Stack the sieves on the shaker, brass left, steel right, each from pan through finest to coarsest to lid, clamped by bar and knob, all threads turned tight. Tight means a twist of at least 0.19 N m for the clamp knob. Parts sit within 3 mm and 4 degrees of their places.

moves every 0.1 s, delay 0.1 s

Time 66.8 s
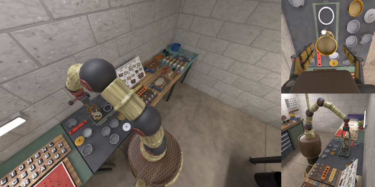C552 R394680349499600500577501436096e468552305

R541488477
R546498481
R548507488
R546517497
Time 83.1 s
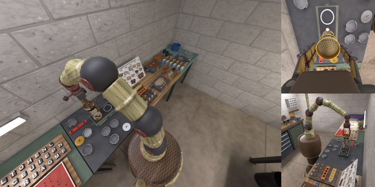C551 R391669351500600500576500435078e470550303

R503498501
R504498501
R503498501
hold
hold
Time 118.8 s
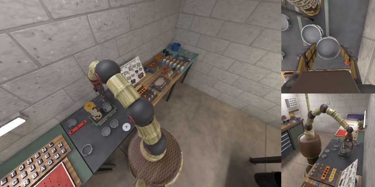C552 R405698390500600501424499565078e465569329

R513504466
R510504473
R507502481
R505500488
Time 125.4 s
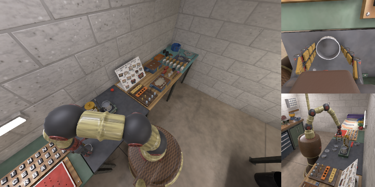C551 R386732278500600499424500565085e443575277

hold
hold
hold
R501489501
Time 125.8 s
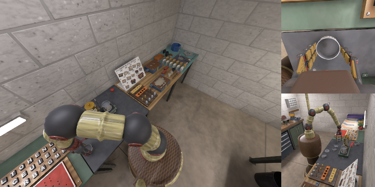C551 R386732278500600499424500565079e443575277

R502478503
R508469511
R516466521
R522468531
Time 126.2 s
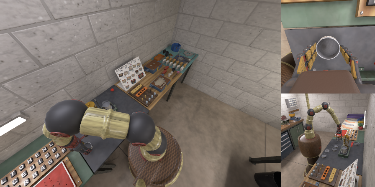C551 R388723281499600499424500565079e448569278

R525472538
R525476541
R525479542501500499500
R526481542
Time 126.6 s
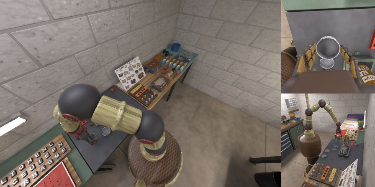C551 R397712297499600499424500564079e458559285

R526481542
R526481543
R526482544
R526483544
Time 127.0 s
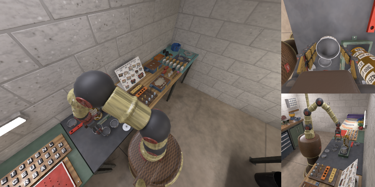C551 R408705316500600499423500564079e469554292

R525482545
R521482546
R517481547
R513481548
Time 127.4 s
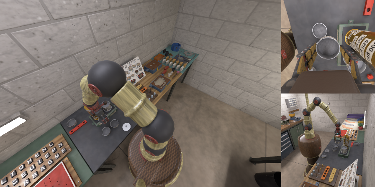C551 R418698335500600499423500564079e477550299

R510482550
R504486551
R497490552
R490497547
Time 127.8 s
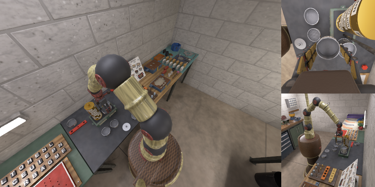C551 R420691356500600499423501564079e480550306

R484501540
R482505529
R483505520501500501500
R487504512
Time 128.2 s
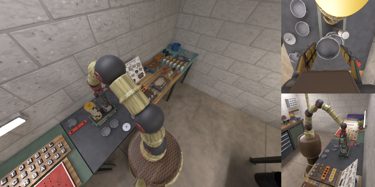C552 R414693371501600499423501564079e474556315

R492502507
R497501503
hold
hold
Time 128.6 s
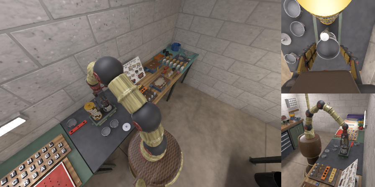C552 R411694374500600500423500564079e471559318

hold
R501504499
R501509499
R501510499
R501506500
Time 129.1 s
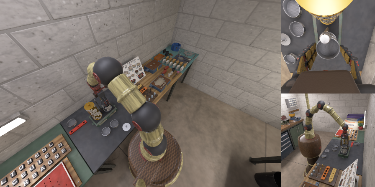C552 R411697374500600500423500564079e470560319

R501504500
R502503500500500500517
hold
R501499500
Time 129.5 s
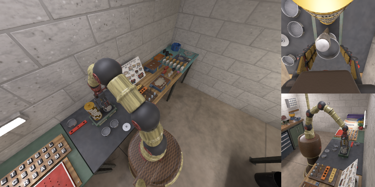C552 R411700374500600500423500564079e469561320

hold
hold
hold
hold
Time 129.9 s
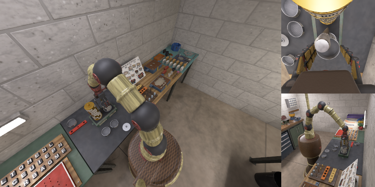C552 R411700374500600500423500564085e469561320

hold
hold
hold
R501489500
R500480501
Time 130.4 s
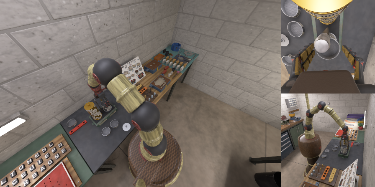C552 R411700374500600500423500564096e469561320

R492474508
R483476514
R469483521
R460492523
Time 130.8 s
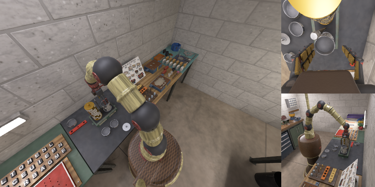C551 R406691378500600500423500564096e469560320

R454501517
R452507508
R454512496
R456516486
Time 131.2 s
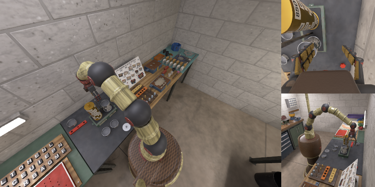C552 R388691384501600499424502564096e458570325

R458518479
R460519475
R463521472
R465521470
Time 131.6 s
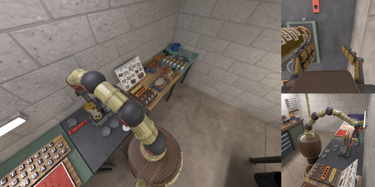C552 R369699377501600499424501565096e446581324

R466520469
R466519468
R467519467
R467519467
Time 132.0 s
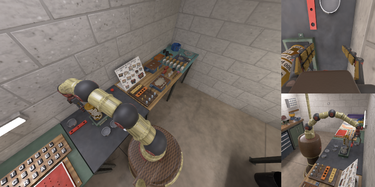C552 R353708364501600500424501564096e436591319

R468518466
R469517466
R472516468
R475514471
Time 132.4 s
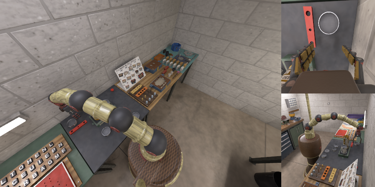C552 R338717349501600500424501564096e427603313

R480511476
R484507481
R490504488
R495502492
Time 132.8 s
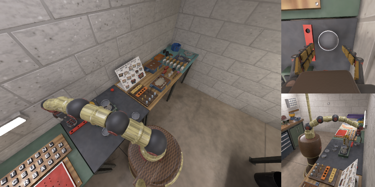C551 R329723339501600500424501564096e421612308

R499500496
hold
hold
hold
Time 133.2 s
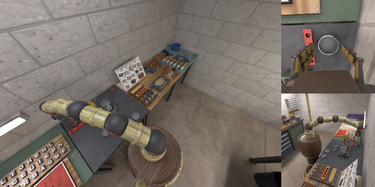C551 R327724337500600500424501564096e420614306

hold
hold
R502497501
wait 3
R502508500
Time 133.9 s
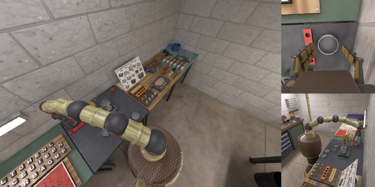C551 R327724337500600500424500564096e420614307

R501517500500500500473
R501520499
R501514500
R503506500
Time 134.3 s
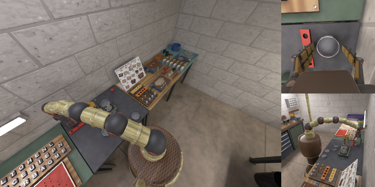C551 R326730337501600499424501564095e419619307

R503500500
hold
hold
hold
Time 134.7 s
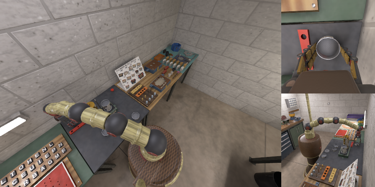C551 R326732337500600500424501564078e419620307

hold
R503487500
R505475502
R513464510
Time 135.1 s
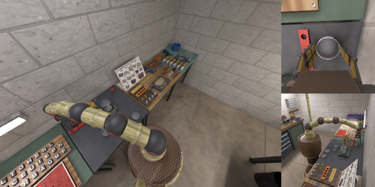C551 R327731337500600500424501564078e419619307

R523460519
R531461526
R536466530
R537470532
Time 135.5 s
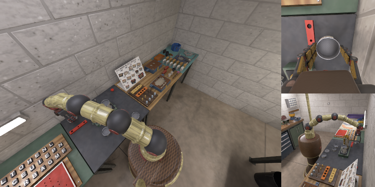C551 R335716344500600500423500564077e426603310

R537471533
R538472534
R538473535
R537474536
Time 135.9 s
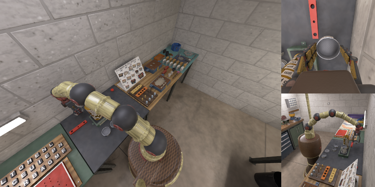C552 R350704358500600500423500564077e436588316

R538475536
R541477534
R544478530
R548480526
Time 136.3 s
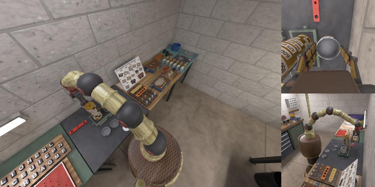C552 R366694373500600499423500564077e446578321

R550482522
R553485515
R554488507
R552494496
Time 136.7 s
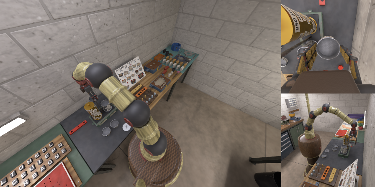C552 R384688382500600500423500564077e459568323

R546498488
R536501483
R526503482
R517503486
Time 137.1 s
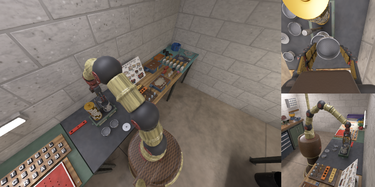C552 R406687379500600500424500564077e470558319

R510501490
R505500495
hold
hold
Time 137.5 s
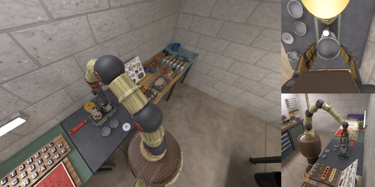C552 R411688374500600500423500564077e473556317

hold
hold
hold
R501498499
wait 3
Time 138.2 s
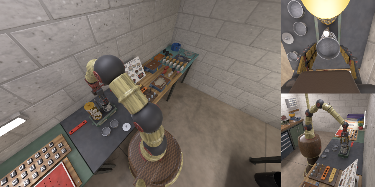C552 R411688374501600500424501564077e473556317

R501503500
R501509500
R501510500
R501506500
R501504500
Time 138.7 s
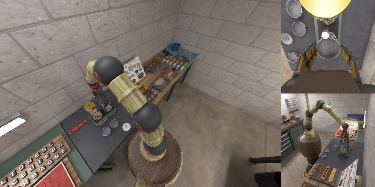C552 R411691374501600500423501564077e472558318

R502504499500500501518
hold
hold
hold
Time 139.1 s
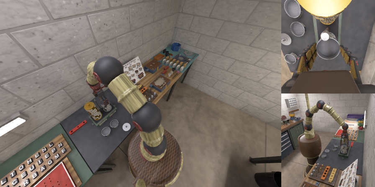C552 R411694374500600500424500564077e471558318

R501499500
hold
hold
hold
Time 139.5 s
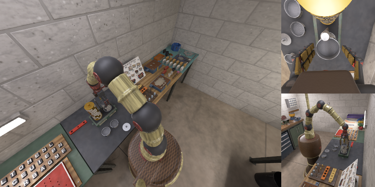C552 R411694374500600500424500564096e471559319

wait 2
R501489500
R503478498
R511471489
R519472478
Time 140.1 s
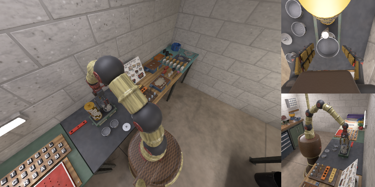C552 R411691374500600500424500564096e473557317

R525480467
R528492459
R527505455
R524516457
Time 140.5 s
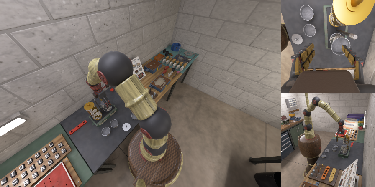C551 R420682361499600500424499564096e483548306

R519529463
R515539470
R512545476
R511547480
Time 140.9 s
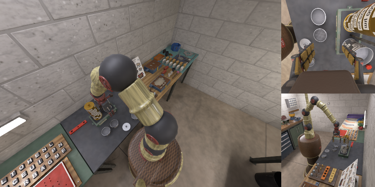C551 R428694345500600500424500564096e484547302

R510545483
R508540486500500500500
R507533489
R506526491
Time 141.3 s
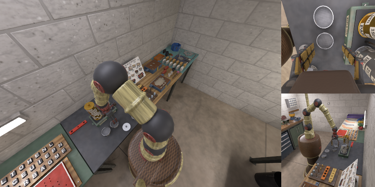C551 R432714337500600500424501564096e476555305

R504518494
R502510496
R502504498
hold
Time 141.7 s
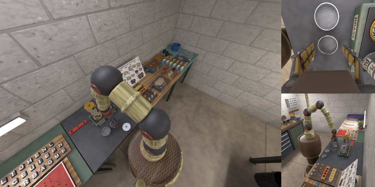C551 R433723334500600500423500564096e471560308

hold
hold
hold
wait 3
R502508501
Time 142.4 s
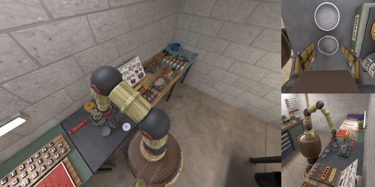C551 R433724334500600500423500564096e471561308

R502518502500500500473
R502520501
R501515500
R501508500
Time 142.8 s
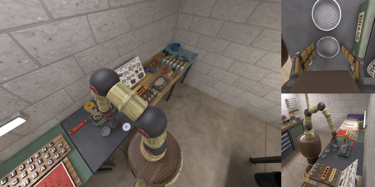C551 R433731335501600500424501564096e468565310

hold
hold
hold
R501498500
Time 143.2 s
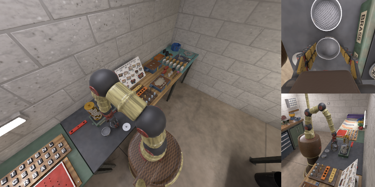C551 R433733335500600500423500564079e466567311

hold
hold
R501488500
R501476501
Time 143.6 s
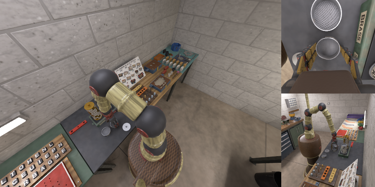C551 R434732334500600500423501564079e467567311

R500462506
R498453511
R496448516
R495448519
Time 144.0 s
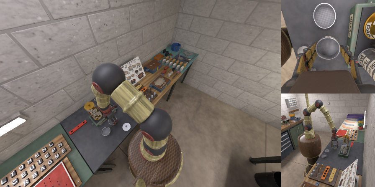C551 R432715338500600500423500564079e474558307

R493449521
R492449522
R491450524
R490453527
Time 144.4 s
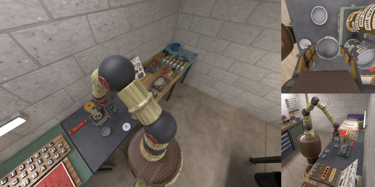C551 R429694347500600500423500564079e484548303

R485462533
R481473537
R477487539
R476498537
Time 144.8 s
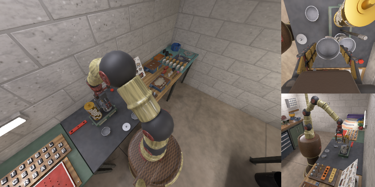C551 R421679361501600499424501564079e484546305

R478504529
R482504521
R488502513
R492501507
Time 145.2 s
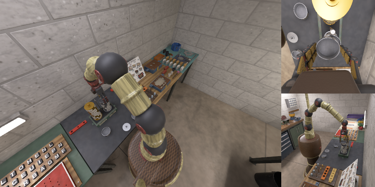C552 R413681372501600499424501564079e477552313

R496499503
R500499501
hold
hold
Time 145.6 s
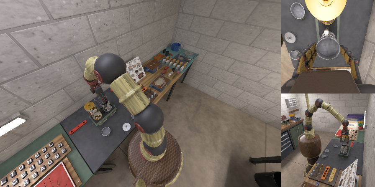C552 R411682374500600500423500564079e475554315

R501503501
R501509501
R501510500
R501507500500500501500
